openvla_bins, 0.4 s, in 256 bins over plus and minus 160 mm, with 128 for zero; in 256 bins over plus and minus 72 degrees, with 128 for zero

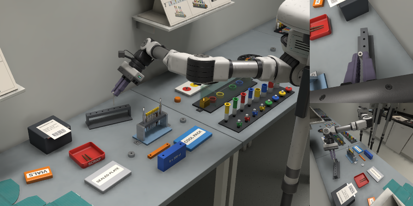R -156 -44 1861, -62 78 3, -53 -45 72, 7. Base. Camera 1038, 0 -86 -51

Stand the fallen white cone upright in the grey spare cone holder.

128 132 130 127 128 128 11 128 128 128
